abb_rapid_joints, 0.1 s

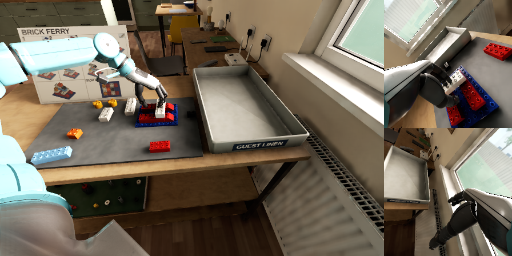R joints 145 34 -81 108 -84 100 -105, 464 -116 350, 0 0 -100, 100 0 0, 96, tips 15 -12 123, 21 106 124, 4 106 125. L joints -35 98 44 92 125 -58 -55, 506 436 72, 1 -1 -100, -62 78 -1, 39, tips 15 -19 125, 21 -72 125, 4 -73 125. Torso joints 174. Base. Camera 194 44 427, 58 40 -71, 56 -83 0
T_ROB_R: MoveAbsJ [145.2,34.2,-80.9,108.1,-83.8,99.6,-105.2], vmax, fine, tool0;
T_ROB_R: g_MoveTo 96.0;
T_ROB_R: Set_thumb [15.0,-12.0,123.1];
T_ROB_R: Set_index [21.2,105.6,124.3];
T_ROB_R: Set_middle [4.0,106.3,125.3];
T_ROB_L: MoveAbsJ [-35.3,98.2,43.9,91.6,125.1,-57.9,-54.7], vmax, fine, tool0;
T_ROB_L: g_MoveTo 38.7;
T_ROB_L: Set_thumb [14.9,-18.9,124.5];
T_ROB_L: Set_index [20.7,-72.4,125.3];
T_ROB_L: Set_middle [3.9,-72.8,124.6];
Set_torso [173.8];
Set_base [0.0,0.0,0.0];

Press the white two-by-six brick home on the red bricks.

T_ROB_R: MoveAbsJ [145.1,33.8,-81.0,107.6,-84.0,99.5,-105.4], vmax, fine, tool0;
T_ROB_L: MoveAbsJ [-37.7,99.0,42.6,90.8,126.2,-55.7,-56.6], vmax, fine, tool0;
T_ROB_L: g_MoveTo 40.6;
T_ROB_L: Set_thumb [15.0,-18.8,124.5];
T_ROB_L: Set_index [20.7,-74.5,125.8];
T_ROB_L: Set_middle [3.9,-74.3,125.6];
Set_base [0.0,-0.1,0.0];
